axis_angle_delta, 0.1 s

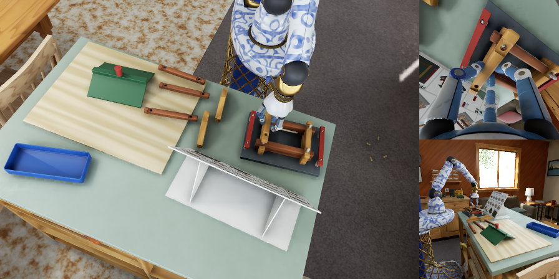R 485 -18 116, -1 -5 -100, 19 98 -5, 19, tips 0 -18 150, 13 12 148, -13 12 147. Base. Camera 1101 -265 1022, -51 5 -86, -3 100 7

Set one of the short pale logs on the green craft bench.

position: -0.1 -3.8 1.3; rotation: -0.01 0.01 1.00 0.5; gripper: 0.4; thumb: 0.0 2.5 -1.3; index: -0.6 -1.5 -0.6; middle: 0.5 -1.6 -0.6
